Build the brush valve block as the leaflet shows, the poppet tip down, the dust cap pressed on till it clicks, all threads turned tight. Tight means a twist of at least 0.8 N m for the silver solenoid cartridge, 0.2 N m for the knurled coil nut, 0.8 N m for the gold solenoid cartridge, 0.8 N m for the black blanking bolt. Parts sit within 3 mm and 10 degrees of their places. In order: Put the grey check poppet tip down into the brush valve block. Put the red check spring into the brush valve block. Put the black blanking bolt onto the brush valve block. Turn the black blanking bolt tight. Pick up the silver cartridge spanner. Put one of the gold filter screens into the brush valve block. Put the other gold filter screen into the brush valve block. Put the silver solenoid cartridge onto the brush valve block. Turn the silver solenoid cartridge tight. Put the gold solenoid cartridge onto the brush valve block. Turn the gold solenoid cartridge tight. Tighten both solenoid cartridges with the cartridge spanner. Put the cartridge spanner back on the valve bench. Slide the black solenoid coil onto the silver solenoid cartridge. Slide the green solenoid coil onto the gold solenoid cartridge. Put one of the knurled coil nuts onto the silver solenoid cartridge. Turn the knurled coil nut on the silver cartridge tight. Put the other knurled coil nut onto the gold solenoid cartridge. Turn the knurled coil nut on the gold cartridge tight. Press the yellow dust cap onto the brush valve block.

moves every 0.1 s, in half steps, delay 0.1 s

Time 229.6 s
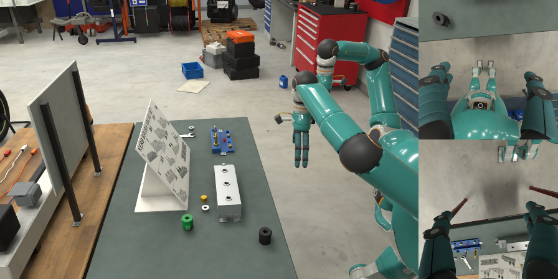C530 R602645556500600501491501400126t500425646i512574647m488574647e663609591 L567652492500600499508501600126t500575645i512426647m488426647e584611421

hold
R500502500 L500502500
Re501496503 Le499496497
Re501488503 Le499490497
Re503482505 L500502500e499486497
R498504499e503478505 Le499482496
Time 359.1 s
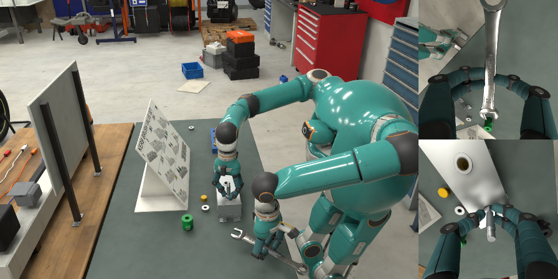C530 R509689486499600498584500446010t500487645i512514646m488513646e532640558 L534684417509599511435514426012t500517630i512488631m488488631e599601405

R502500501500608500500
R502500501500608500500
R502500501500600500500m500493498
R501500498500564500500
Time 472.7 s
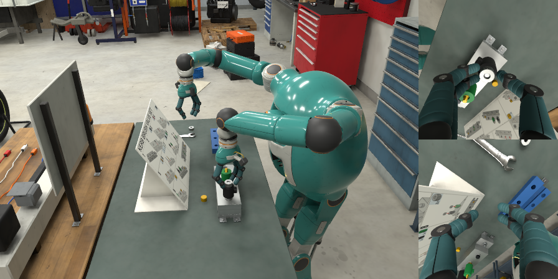C530 R471665598500600500576500565034t500474645i512525647m488525647e504621664 L510676485500600500426500433029t500524645i512477647m488477647e566606436

L502500501501384498500
L500498500502392501500
L500502500500432500500
hold
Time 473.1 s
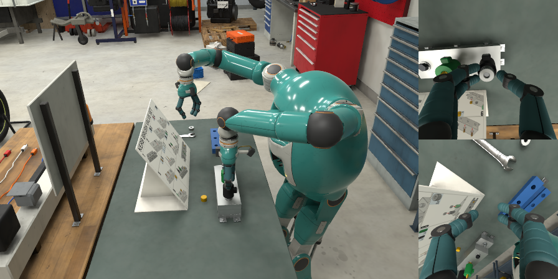C530 R471665598500600500576500565034t500474645i512525647m488525647e504621664 L510676485499600500501500400029t500524645i512477647m488477647e567603437

hold
hold
Lt500492500i500509500m500506499
Lt500490500i500511500
L502498501t500495500i500505500m500506500
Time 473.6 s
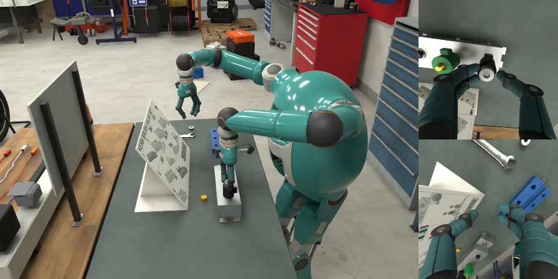C530 R471665598500600500576500565034t500474645i512525647m488525647e504621664 L510676485499600500512500401026t500522645i512479647m488478647e566603437

Lm500502499
Lt500494497i500506497m500505498
L500500500500504500500t500489495i500509496m500509497
L500500500500522500500t500491497i500508497m500507498
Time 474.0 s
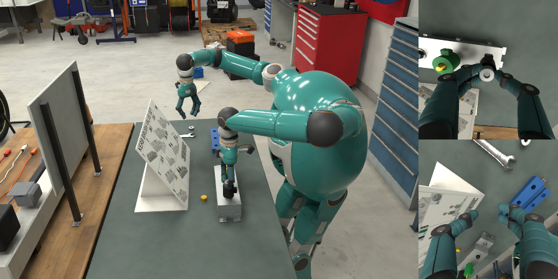C530 R471665598500600500576500565034t500474645i512525647m488525647e504621664 L510676485499600500510500401019t500518645i512483647m488481647e566603437

L500498500500546500500t500491497m500508498
L498498499500578500500e501504498
L498500499500604500500
L500500500500614500500
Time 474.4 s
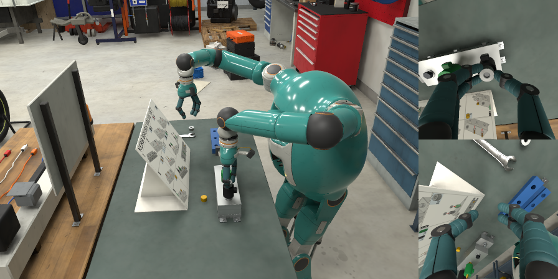C530 R471665598500600500576500565034t500474645i512525647m488525647e504621664 L510676485499600500467500406018t500518645i512483647m488482647e566604437

L499500502500614500500t500490496i500508497m500508497e499510497
L499500502500616500500t500488495i500509497m500509497
L499498502500618500500t500487495i500510497m500510497
L501500503500616500500
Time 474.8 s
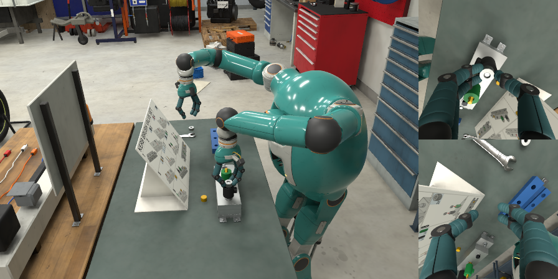C530 R471665598500600500576500565034t500474645i512525647m488525647e504621664 L510676485500600501407501464018t500518645i512484647m488482647e566606436

L501498503499614502500e499506497
L504498501499616502500
L504500501500616500500
L504500501500616500500e498506499
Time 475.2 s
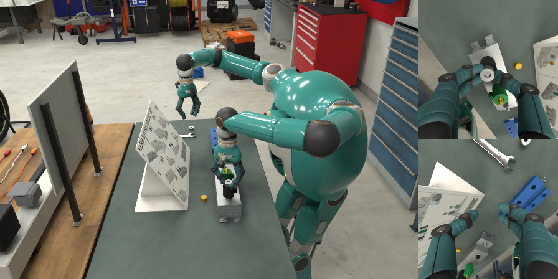C530 R471665598500600500576500565034t500474645i512525647m488525647e504621664 L510676486500600500412500548018t500518646i512484647m488483647e565609436

L504500501500616500500
L504500501500616500500
L504500499500616500500
L504500499500616500500e501506498
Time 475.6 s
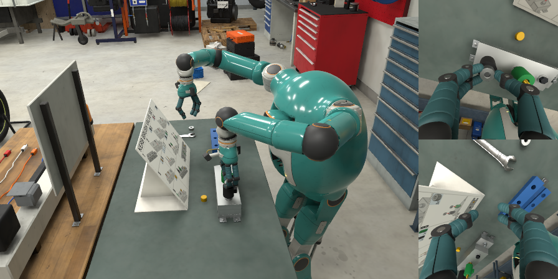C530 R471665598500600500576500565034t500474645i512525647m488525647e504621664 L510676486501600500480500598018t500518645i512484647m488483647e564611435

L504500499497616501500
L505500497499616502500
L505500497500616500500
L503500497498616499500e501506498
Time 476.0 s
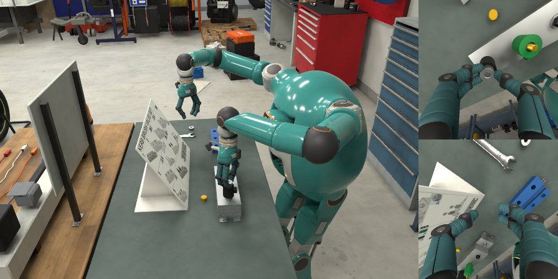C530 R471665598500600500576500565034t500474645i512525647m488525647e504621664 L510676486500600500562501578018t500518645i512484647m488483647e565613435

L503500497498616499500
L503500497500616500500
L504500495500616500500e503506497
L502500494500616500500
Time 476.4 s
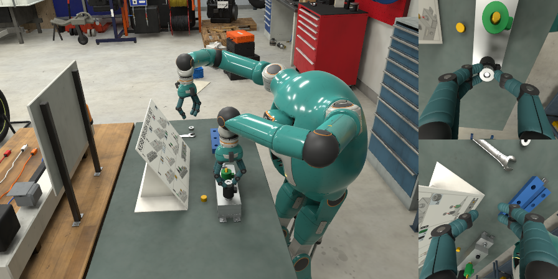C530 R471665598500600500576500565034t500474645i512525647m488525647e504621664 L511677486499600499600501503018t500518645i512483647m488482647e565615434

L501500496498608499500
L501500496498568499500
L501500498500526500500
L501500498500504500500
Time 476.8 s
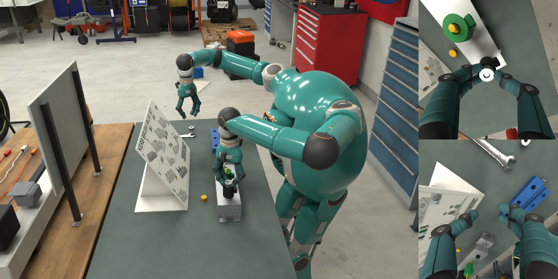C530 R471665598500600500576500565034t500474645i512525647m488525647e504621664 L511677486499600499582500443018t500517645i512483647m488482647e565617434

hold
Lt500492497i500507498m500506498
Lt500497499i500502499m500502499
L501500498500496500500t500501500i500499500m500499500
L501500498500476500500t500502500i500498500m500498500
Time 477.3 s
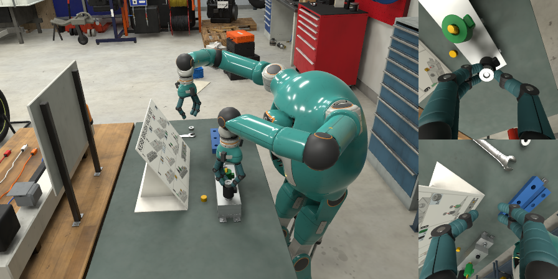C530 R471665598500600500576500565034t500474645i512525647m488525647e504621664 L511677485499600500583500444020t500518645i512482647m488480647e565617434

L501500498500452500500t500503500i500497500m500497500
L500500500500422500500t500504500i500496500m500497500e501488503
L500500500500398500500
L499500502500388500500
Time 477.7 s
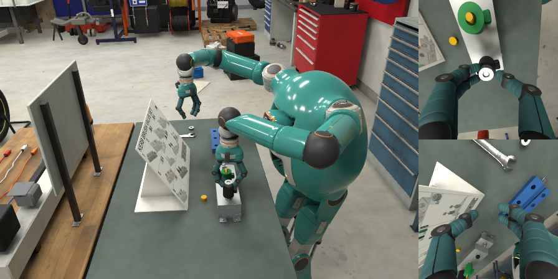C530 R471665598500600500576500565034t500474645i512525647m488525647e504621664 L511676485499600499600501495028t500522645i512478647m488477647e565615434

L499500504501384498500
L499498504500384500500t500501500e499488504
L499500502500384500500i500500499m500501499
L499500502502386501500
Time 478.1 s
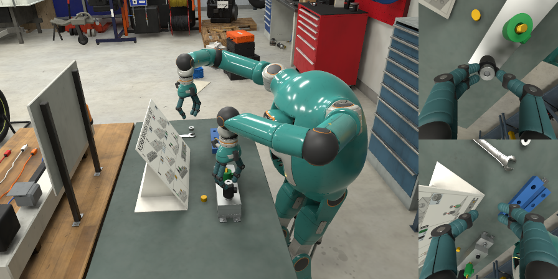C530 R471665598500600500576500565034t500474645i512525647m488525647e504621664 L511676486500600499576501566029t500523646i512477647m488477647e564614435

L499502502500384500500e499488502
L498498499500384500500
L498498499500384500500
L498498499500382500500
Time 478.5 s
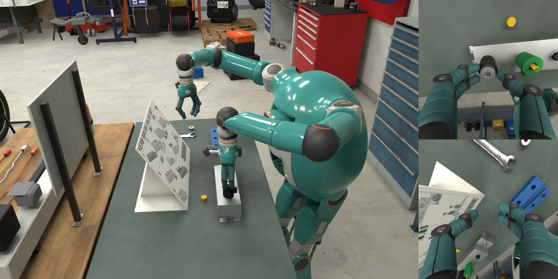C530 R471665598500600500576500565034t500474645i512525647m488525647e504621664 L510676486501600499488501599029t500523646i512477646m488478646e564611435

L498500499500384500500e501488503
L498500499500386500500
L498500499500384500500
L499500497500384500500
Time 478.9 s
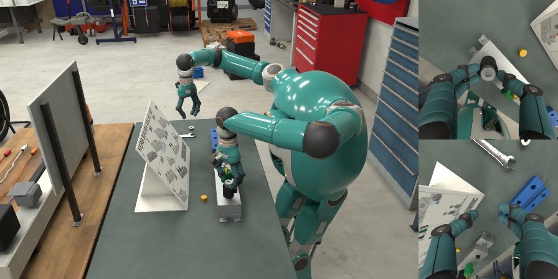C530 R471665598500600500576500565034t500474645i512525647m488525647e504621664 L510676486501600500416501555029t500523646i512477646m488478646e565609436

L499498497500384500500e506484502
L501498498502386501500
L501500498502384501500
L501502498501384498500
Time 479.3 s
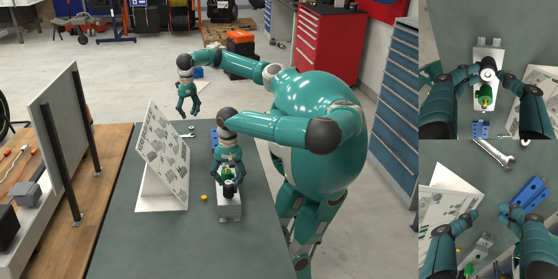C530 R471665598500600500576500565034t500474645i512525647m488525647e504621664 L510676485500600501402500482029t500523646i512477646m488478646e566607436

L500500500501384498500e501484504
L500500500500384500500
L503500499500386500500
L503498499500384500500
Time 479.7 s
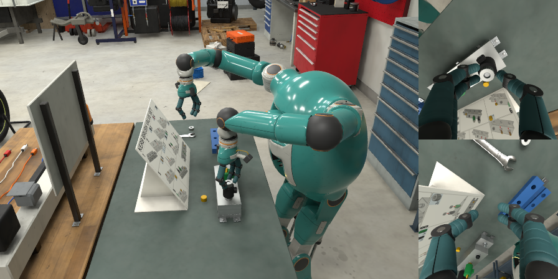C530 R471665598500600500576500565034t500474645i512525647m488525647e504622664 L510676485499600501451500413029t500523646i512477646m488478646e566605437

L503500499501392498500
L502500501501432498500
L499500502500476500500
hold
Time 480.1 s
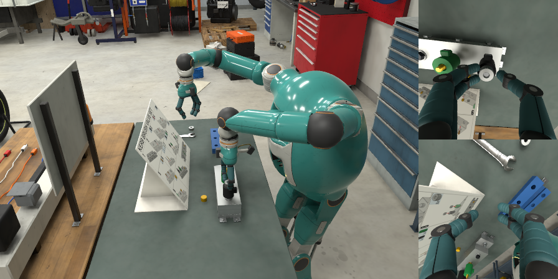C530 R471665598500600500576500565034t500474645i512525647m488525647e504621664 L510676485499600500511500401029t500523646i512477646m488478646e566603437

L500500500
Lt500496500i500504500m500503500
Lt500492500i500508500m500507500
Lt500494498i500504499m500504499
Lt500486495i500510497m500511497
